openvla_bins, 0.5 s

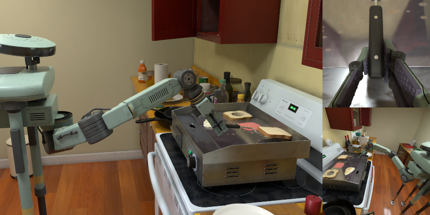R 228 81 1310, 59 75 31, 16 27 -95, 19. Base. Camera 627, 0 -96 -27

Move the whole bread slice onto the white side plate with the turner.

115 122 124 130 132 115 0 128 128 128
